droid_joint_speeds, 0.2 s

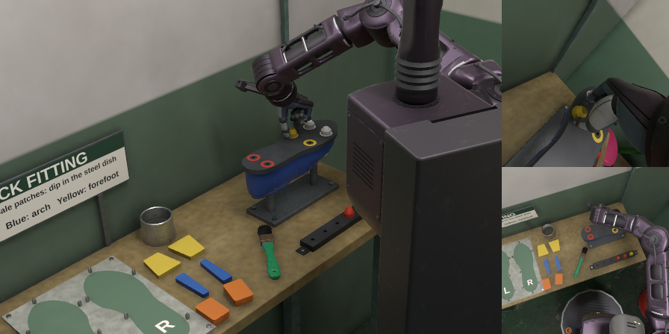R joints 107 -1 -129 76 87 -80 131, 565 -15 161, 0 0 -100, 56 -83 0, 12, tips 13 22 105, 13 55 106, 5 37 54, -8 34 48, -18 34 43. Torso joints 701. Base. Camera -838 569 959, 82 -28 -50, -35 -93 -5

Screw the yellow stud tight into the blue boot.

[0.16, 0.23, -0.08, 0.53, -0.43, 0.51, -0.42, 0.75, 0.001, -0.022, 0.000, 0.003, 0.028, 0.000, 0.000, 0.002, 0.010, 0.000, 0.002, 0.016, 0.004, -0.002, 0.015, -0.002, 0.000, 0.000, 0.00]
